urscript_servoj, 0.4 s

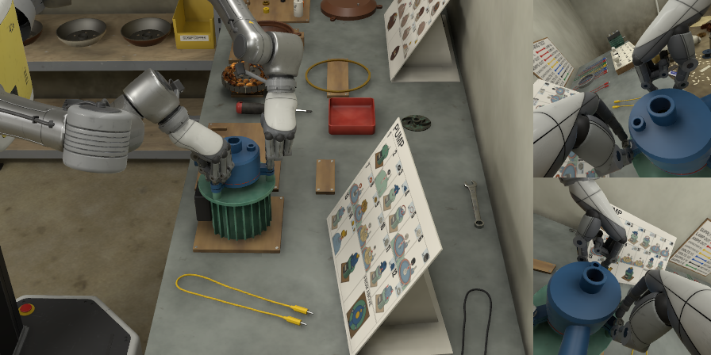R joints 88 53 -101 136 43 -86 135, 558 -110 172, 4 10 -99, 92 -38 0, 4, tips 16 36 134, 20 64 135, 7 47 72, -11 44 64. L joints 90 34 -87 82 119 -46 -26, 668 -48 172, -12 0 -99, -14 99 1, 4, tips 16 -35 133, 17 -65 135, 7 -48 71, -11 -46 62. Torso joints 723. Base. Camera 798 -1569 1246, -7 80 -59, 100 6 -4
servoj([1.5323, 0.9245, -1.7641, 2.3773, 0.7449, -1.4972, 2.3635]) # right
rq_move(246) # right
set_thumb([0.016, 0.036, 0.134]) # right
set_index([0.020, 0.064, 0.135]) # right
set_middle([0.007, 0.047, 0.072]) # right
set_ring([-0.011, 0.044, 0.064]) # right
servoj([1.5755, 0.5906, -1.5239, 1.4259, 2.0793, -0.7965, -0.4601]) # left
rq_move(244) # left
set_thumb([0.016, -0.035, 0.133]) # left
set_index([0.017, -0.065, 0.135]) # left
set_middle([0.007, -0.048, 0.071]) # left
set_ring([-0.011, -0.046, 0.062]) # left
set_torso([0.723])
set_base([0.000, 0.000, 0.0000])

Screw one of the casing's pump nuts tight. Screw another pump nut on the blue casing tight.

servoj([1.5072, 1.0565, -1.8051, 2.3727, 0.5781, -1.1519, 1.9810]) # right
rq_move(250) # right
set_thumb([0.017, 0.037, 0.134]) # right
set_index([0.020, 0.063, 0.135]) # right
servoj([1.8157, 0.6245, -1.9624, 1.6805, 1.7579, -0.3057, 0.3562]) # left
rq_move(250) # left
set_thumb([0.016, -0.037, 0.133]) # left
set_index([0.017, -0.064, 0.135]) # left
set_base([0.000, 0.000, 0.0001])
